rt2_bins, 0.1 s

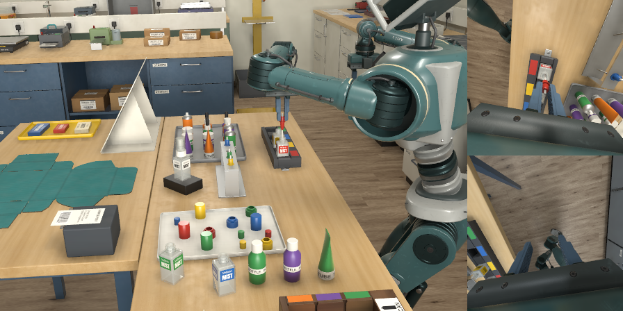R 308 -418 191, 0 0 -100, -82 -58 0, 52. L 447 -42 163, 0 -1 -100, 82 57 -1, 12. Base. Camera -260 1404 650, 49 -79 -36, -86 -52 -2

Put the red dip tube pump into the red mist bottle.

0 128 128 128 128 128 128 134 127 128 119 128 128 128 254 128 128 128
